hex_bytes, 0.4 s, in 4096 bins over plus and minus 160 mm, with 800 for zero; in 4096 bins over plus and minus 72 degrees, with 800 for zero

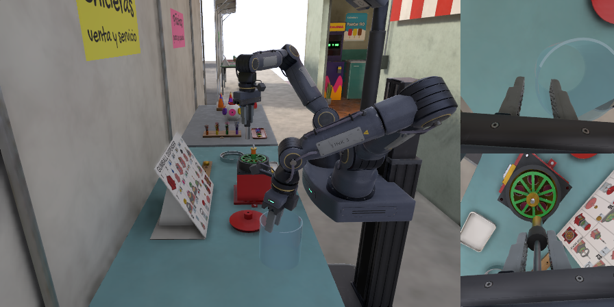R 63 311 1242, 0 100 1, -77 1 -64, 25. L 110 488 758, -17 98 13, 58 -1 82, 33. Base. Camera 641, -1 34 94, 100 2 0

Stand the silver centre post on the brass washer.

92F7B68B87FF80A795FFF800800800800800800B36800800800
